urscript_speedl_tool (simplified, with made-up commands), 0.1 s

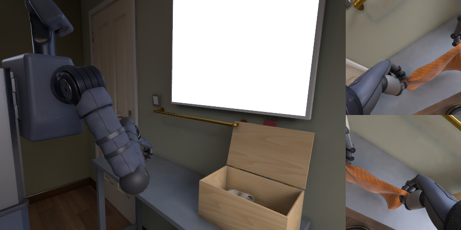R -159 378 962, -11 99 8, 74 3 68, 0, tips 15 45 121, 21 60 125, 4 60 124, -12 56 121, -27 58 109. L -291 375 1105, 7 99 -12, -73 -3 -68, 2, tips 16 -43 122, 21 -59 125, 4 -61 125, -13 -56 121, -27 -58 109. Camera 506, 0 15 99, 100 -1 0

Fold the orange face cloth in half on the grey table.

right: speedl(in_tool([0.000, 0.014, 0.030, 0.00, 0.00, 0.00]), a=5)
right: rq_move(255)
right: set_thumb([0.000, 0.000, 0.000])
right: set_index([0.000, 0.000, 0.000])
right: set_middle([0.000, 0.000, 0.000])
right: set_ring([0.000, 0.000, 0.000])
right: set_little([0.000, 0.000, 0.000])
left: speedl(in_tool([-0.006, -0.014, 0.029, -0.04, 0.08, 0.00]), a=5)
left: rq_move(255)
left: set_thumb([0.000, 0.000, 0.000])
left: set_index([0.000, 0.000, 0.000])
left: set_middle([0.000, 0.000, 0.000])
left: set_ring([0.000, 0.000, 0.000])
left: set_little([0.000, 0.000, 0.000])
